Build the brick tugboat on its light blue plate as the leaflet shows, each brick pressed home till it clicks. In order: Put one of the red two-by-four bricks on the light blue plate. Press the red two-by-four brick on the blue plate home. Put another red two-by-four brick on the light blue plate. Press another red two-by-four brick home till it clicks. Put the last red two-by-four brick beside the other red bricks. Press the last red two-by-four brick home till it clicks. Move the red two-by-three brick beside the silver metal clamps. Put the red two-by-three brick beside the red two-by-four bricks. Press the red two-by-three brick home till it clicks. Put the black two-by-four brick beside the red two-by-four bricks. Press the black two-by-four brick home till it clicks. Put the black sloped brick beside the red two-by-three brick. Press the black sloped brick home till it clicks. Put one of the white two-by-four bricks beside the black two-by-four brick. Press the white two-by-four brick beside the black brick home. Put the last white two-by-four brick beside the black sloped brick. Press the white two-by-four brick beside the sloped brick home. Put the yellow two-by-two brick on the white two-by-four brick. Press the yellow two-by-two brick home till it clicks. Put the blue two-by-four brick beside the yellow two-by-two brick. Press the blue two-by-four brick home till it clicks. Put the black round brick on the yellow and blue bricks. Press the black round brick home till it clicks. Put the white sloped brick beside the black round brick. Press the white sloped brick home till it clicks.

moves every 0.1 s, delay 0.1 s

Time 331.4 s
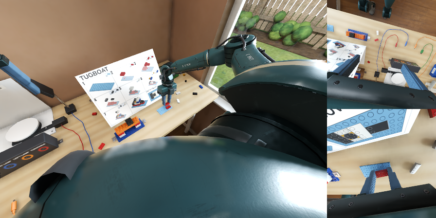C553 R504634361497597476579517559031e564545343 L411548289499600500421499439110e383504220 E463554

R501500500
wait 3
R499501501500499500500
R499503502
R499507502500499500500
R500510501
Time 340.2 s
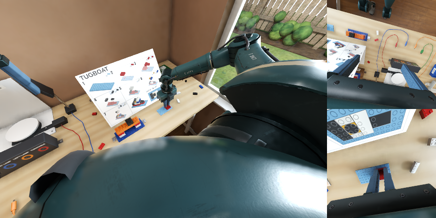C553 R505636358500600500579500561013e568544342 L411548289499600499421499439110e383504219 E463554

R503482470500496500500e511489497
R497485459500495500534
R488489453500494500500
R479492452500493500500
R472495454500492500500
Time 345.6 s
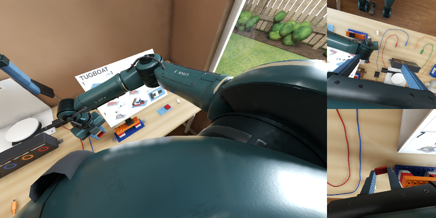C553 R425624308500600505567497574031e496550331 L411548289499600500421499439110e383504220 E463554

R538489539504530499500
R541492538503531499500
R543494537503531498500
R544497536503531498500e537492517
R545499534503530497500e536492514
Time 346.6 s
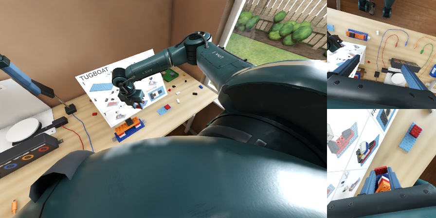C553 R470621345514599509596489473031e535544346 L411548289499600500420499439110e382504220 E463554

R549513522501530496500
R549518518501530496500
R546521512501528496500
R537523504500522497500
R525522499500516498500e513505498
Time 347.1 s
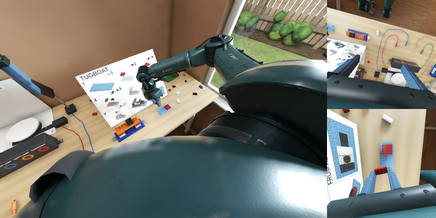C553 R494629354523597500568484429031e551548346 L411548289499600500421499439110e382504220 E463554

R513514498500508499500
R504505499
R500500500500500500500
hold
hold
R500501499
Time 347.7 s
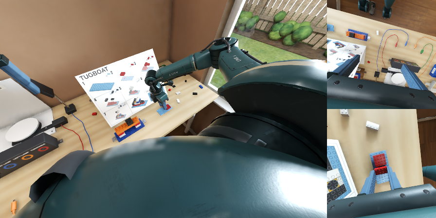C553 R499634353524597497560483422031e553548345 L411547289499600500421499439110e383504220 E463554

R501503498
R501506498
R501509500
R500510500
R500508500
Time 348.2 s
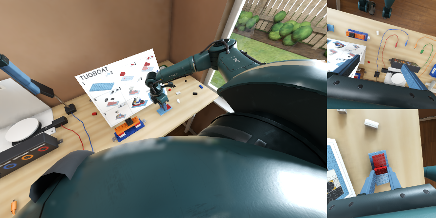C553 R499637353524597497560483422031e552550345 L411548289499600500420499439110e383504220 E463554

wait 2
R500502500500500500500
hold
R500502500500500501500
R500501500500501503500
R500500500499501506500
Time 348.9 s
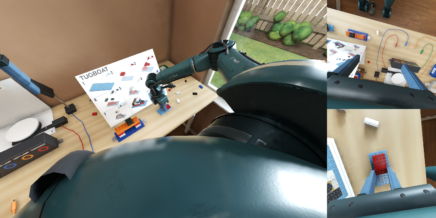C553 R499638353523597498560484421031e553550345 L411548289499600500420499439110e383504220 E463554

R501500500499501505500
R502500499
R502500499500500501500
hold
R502500500501500501500
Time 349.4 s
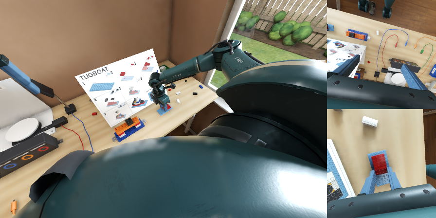C553 R500638353518598497560486421031e557550345 L411547289499600500421499439110e383504220 E463554

R502500500502500500500
R502501500
R501502500501500501500
R501504500501500505500
R501506500501501510500
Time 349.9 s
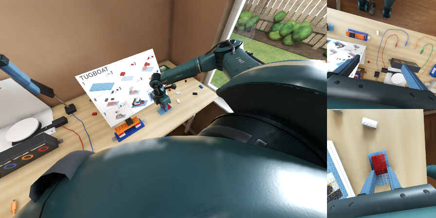C553 R500638353515599499560490421031e559549344 L411548289499600500421499439110e383504220 E463554

R502507500501501512500
R502507500501500511500
R502506500500500506500
hold
hold
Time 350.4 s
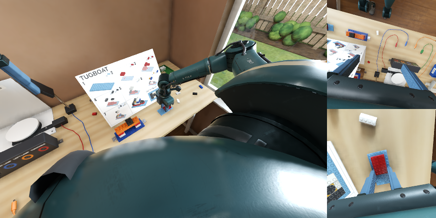C553 R501639353500600501561500420031e567549342 L411548289499600500420499439110e382504220 E463554

R501503500500500500510
R500501500
R500500500
hold
hold
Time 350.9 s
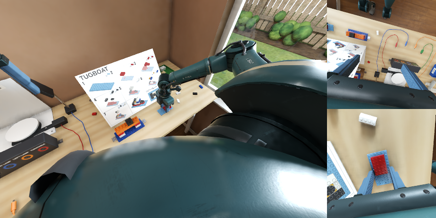C553 R501639353500600501561500420041e567549342 L411547289499600500421499439110e383504220 E463554

R500499501
R500495501
R500490500
R501492501
R503497503
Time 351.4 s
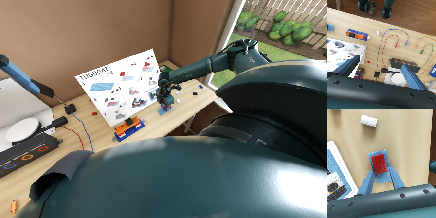C553 R501636353500600501561501420041e568548342 L411547289499600500421499439110e383504220 E463554

hold
R501500501
hold
R500500500500500500472
hold
hold
